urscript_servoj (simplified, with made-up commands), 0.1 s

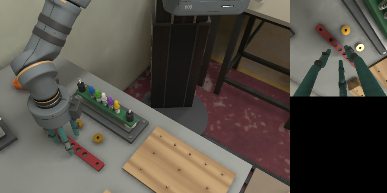R joints 40 2 67 66 -14 55 -108, 534 -411 50, 0 0 -100, -79 62 0, 55. Torso joints 840. Base. Camera 940 -192 737, -64 2 -77, 3 100 0
servoj([0.6934, 0.0297, 1.1646, 1.1578, -0.2509, 0.9607, -1.8880])
rq_move(145)
set_torso([0.840])
set_base([0.000, 0.000, 0.0000])

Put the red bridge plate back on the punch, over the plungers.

servoj([0.6923, 0.0312, 1.2032, 1.1450, -0.2411, 0.9286, -1.8793])
set_base([0.000, 0.000, -0.0002])
